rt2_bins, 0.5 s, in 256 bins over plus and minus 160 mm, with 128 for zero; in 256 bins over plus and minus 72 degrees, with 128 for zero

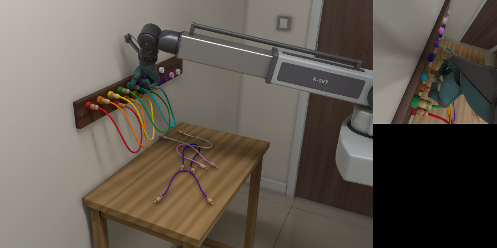R 849 153 311, 46 31 -83, -14 -90 -42, 0, tips 16 35 105, 19 58 103, 7 32 69, -8 29 63, -17 31 56. Base. Camera 149 1295 784, 36 -83 -42, -91 -40 1

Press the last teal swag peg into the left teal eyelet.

0 131 126 127 128 127 128 255 129 132 122 129 125 122 128 128 128 128 128 128 128 128 128 128 128 128
